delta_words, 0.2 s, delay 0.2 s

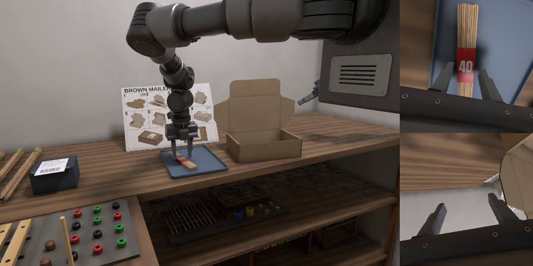R 453 176 1121, -64 57 51, -63 0 -78, 79. L -78 328 898, -4 99 12, 95 0 30, 47. Base. Camera 362, -1 26 96, 100 4 0

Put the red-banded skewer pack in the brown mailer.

R down 1 L down 16 tipaway 0 B500500500
